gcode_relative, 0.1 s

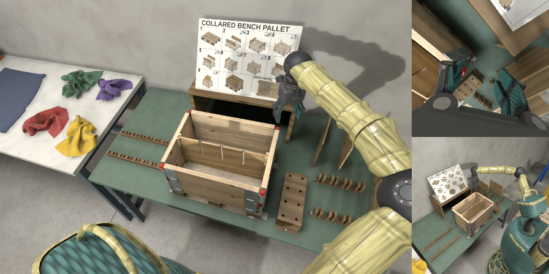R 831 -145 306, -1 0 -100, 55 -83 -1, 70. Base. Camera 136 -205 1062, 51 33 -79, 41 -90 -11

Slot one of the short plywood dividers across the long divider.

G91 G1 X15.7 Y-18.0 Z-1.5 A-0.1 B0.4 C-4.8 S70.2
